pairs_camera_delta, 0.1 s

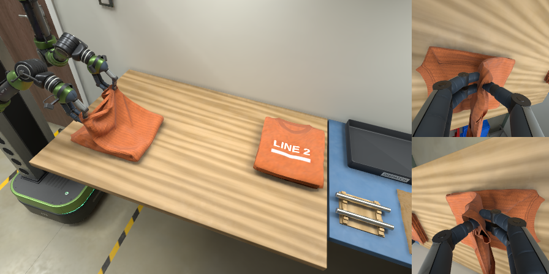R -477 -73 982, 33 73 60, -88 0 48, 0, tips 0 -6 142, 12 6 144, -12 7 145. L -421 -219 1126, 34 72 60, 92 -12 -37, 0, tips 0 9 142, 12 -9 144, -12 -9 144. Base. Camera 843, 6 -69 -72

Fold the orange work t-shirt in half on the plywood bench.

R: position x=-18 y=+8 z=+16 rotation rx=-0.8 ry=+1.3 rz=-1.4 grip=+1 thumb thumb_x=+0 thumb_y=+15 thumb_z=-8 index index_x=+0 index_y=-11 index_z=-5 middle middle_x=+0 middle_y=-12 middle_z=-6 | L: position x=-17 y=+8 z=+16 rotation rx=-0.8 ry=+1.3 rz=-1.4 grip=-1 thumb thumb_x=+0 thumb_y=-15 thumb_z=-8 index index_x=+0 index_y=+12 index_z=-5 middle middle_x=+0 middle_y=+11 middle_z=-5 | base forward=+0 left=+0 turn_left=+0.0
